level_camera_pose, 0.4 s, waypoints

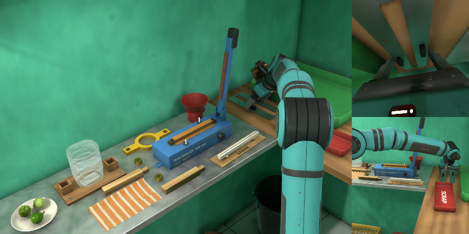R 276 797 1341, -31 86 40, -79 0 -61, 92. Camera 1656, -4 53 84, 100 7 0
R569699585469586540421500439092

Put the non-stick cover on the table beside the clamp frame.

R568690582471586542418500443085
